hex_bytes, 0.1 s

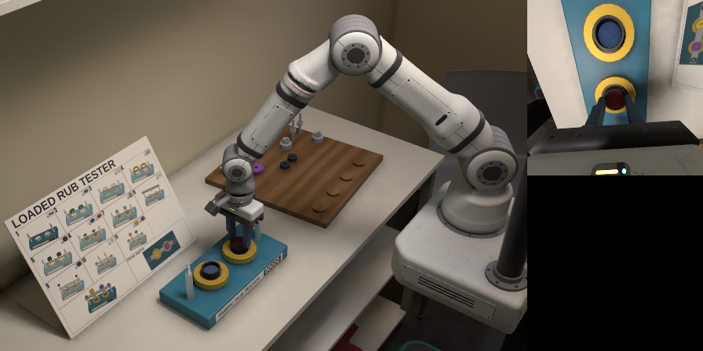R -50 1112 1281, 0 100 0, -81 0 59, 35. Base. Camera 1203, 0 58 81, 100 -1 0

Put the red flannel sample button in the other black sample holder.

8008027FA800800800980800800800
